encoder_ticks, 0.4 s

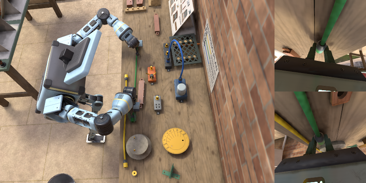R joints 142 31 -118 106 -90 101 -17, 498 -262 24, -2 -57 -82, 100 -6 2, 26. L joints 139 48 -115 102 -106 100 -42, 540 389 24, 5 56 -82, -100 7 -1, 26. Torso joints 306. Base. Camera 691 -887 1529, -9 49 -87, 99 -2 -11
3668,2399,701,3251,1025,3203,1860,26,3633,2597,735,3211,838,3184,1569,26,306,0,0,2048

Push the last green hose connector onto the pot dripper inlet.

3708,2466,762,3333,1018,3144,1931,0,3670,2708,794,3252,866,3116,1550,0,306,0,0,2048
